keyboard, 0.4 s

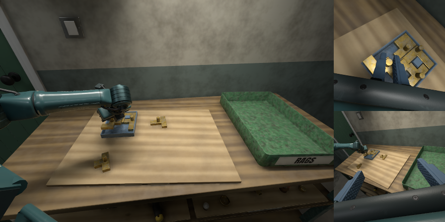R 450 57 173, -61 30 73, 77 4 63, 110. L -242 375 502, -47 73 49, 72 0 69, 14. Base. Head 23 35. Camera 468, 0 57 82, 100 0 0

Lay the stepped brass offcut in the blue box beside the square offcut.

L> d1 f12 x14
